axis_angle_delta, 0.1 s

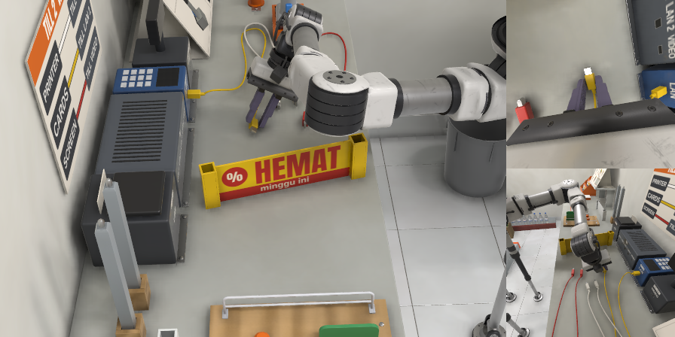R 728 -108 23, 41 33 -85, 89 6 46, 19. Base. Camera 522 1118 1049, 13 -72 -69, -99 -13 -5

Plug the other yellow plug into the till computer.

position: 0.2 0.0 -0.3; rotation: -0.06 1.00 -0.01 3.0; gripper: 1.9
base: 0.0 0.0 0.0
